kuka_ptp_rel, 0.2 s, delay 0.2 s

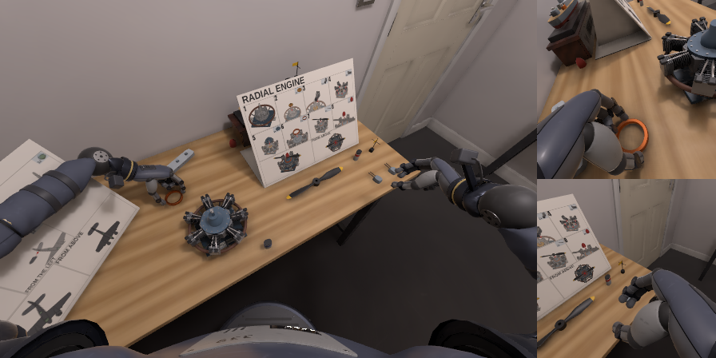R joints -26 56 19 134 40 -57 79, 449 -331 172, 35 51 -79, 82 -57 0, 29, tips 15 25 124, 24 69 125, 7 68 126, -10 40 66, -21 39 60. L joints 35 57 -49 80 105 -59 -45, 493 307 15, -24 -19 -95, -64 77 0, 34, tips 15 -13 124, 15 -79 126, 7 -43 73, -10 -40 65, -21 -40 59. Torso joints 744. Base. Head 0 54. Camera 123 0 625, 58 0 -81, 0 -100 0

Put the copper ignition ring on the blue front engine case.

R: GRIP(29.1)
L: PTP_REL {A1 0.48, A2 0.86, A3 0.34, A4 1.40, A5 -0.03, A6 -0.59, A7 1.29}
L: GRIP(17.9)
L: SET_middle({middle_x 0.0, middle_y 0.0, middle_z -1.2})
L: SET_ring({ring_x 0.0, ring_y 0.0, ring_z -1.3})
L: SET_little({little_x 0.8, little_y -0.6, little_z -1.1})
